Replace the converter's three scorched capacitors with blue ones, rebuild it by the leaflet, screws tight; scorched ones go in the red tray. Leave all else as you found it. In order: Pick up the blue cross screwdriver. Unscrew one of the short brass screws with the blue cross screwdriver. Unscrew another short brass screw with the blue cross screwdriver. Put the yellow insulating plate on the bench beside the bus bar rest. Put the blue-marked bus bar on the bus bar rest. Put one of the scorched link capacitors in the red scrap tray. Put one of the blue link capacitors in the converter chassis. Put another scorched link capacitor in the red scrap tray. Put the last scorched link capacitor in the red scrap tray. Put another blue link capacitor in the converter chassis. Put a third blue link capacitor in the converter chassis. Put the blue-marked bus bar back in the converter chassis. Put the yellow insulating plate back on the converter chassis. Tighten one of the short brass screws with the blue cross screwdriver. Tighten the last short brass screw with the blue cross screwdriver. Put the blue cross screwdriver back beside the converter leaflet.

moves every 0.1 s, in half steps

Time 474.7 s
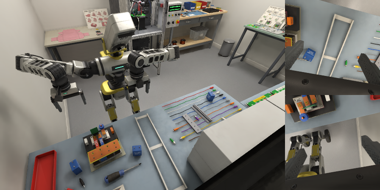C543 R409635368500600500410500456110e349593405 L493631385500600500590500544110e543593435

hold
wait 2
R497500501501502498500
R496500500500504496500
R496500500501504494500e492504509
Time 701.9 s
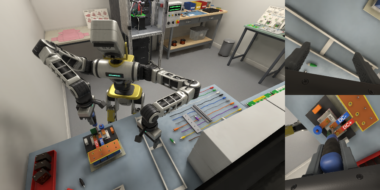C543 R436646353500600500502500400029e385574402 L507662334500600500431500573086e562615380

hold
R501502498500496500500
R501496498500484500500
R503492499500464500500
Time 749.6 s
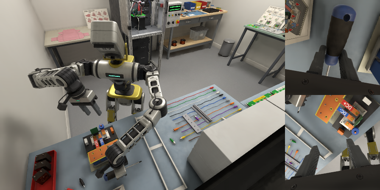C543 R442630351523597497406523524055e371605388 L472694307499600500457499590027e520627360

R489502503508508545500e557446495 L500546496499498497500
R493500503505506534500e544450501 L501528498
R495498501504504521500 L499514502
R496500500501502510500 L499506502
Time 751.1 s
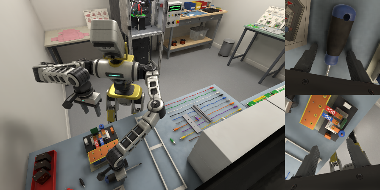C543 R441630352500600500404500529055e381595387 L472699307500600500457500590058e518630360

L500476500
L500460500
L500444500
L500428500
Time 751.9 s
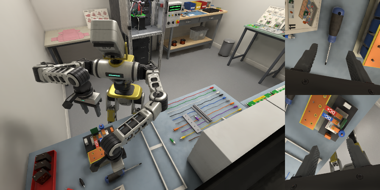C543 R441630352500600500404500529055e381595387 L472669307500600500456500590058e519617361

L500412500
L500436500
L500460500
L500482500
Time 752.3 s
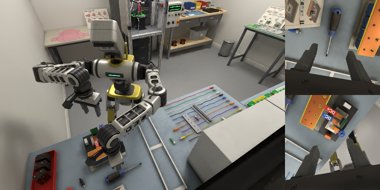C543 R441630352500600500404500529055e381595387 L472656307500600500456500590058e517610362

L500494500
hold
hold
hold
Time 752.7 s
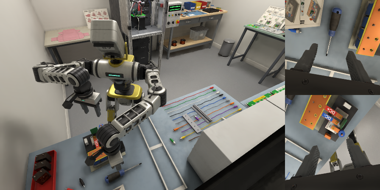C543 R441630352500600500404500529055e381595387 L472656307500600500456500590058e517610362

hold
hold
hold
hold
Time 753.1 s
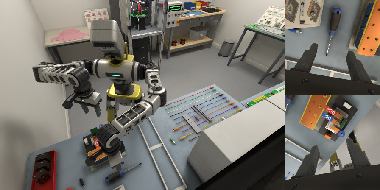C543 R441630352500600500404500529055e381595387 L472656307500600500456500590058e517610362

done
